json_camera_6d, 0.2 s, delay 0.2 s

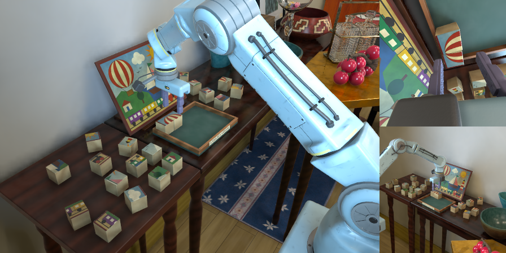R -69 -71 992, -1 83 56, 75 37 -54, 49. Base. Camera 595, 1 -82 -57
{"arm": {"position": [-0.069, -0.071, 0.992], "rotation": [0.659, -0.418, 0.625, 0.752, 0.375, -0.543], "gripper": 0.049}, "base": [0.000, 0.000, 0.000]}

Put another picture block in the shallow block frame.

{"arm": {"position": [-0.080, -0.020, 0.913], "rotation": [0.954, -0.161, 0.254, 0.300, 0.542, -0.785], "gripper": 0.049}, "base": [0.000, 0.000, 0.000]}
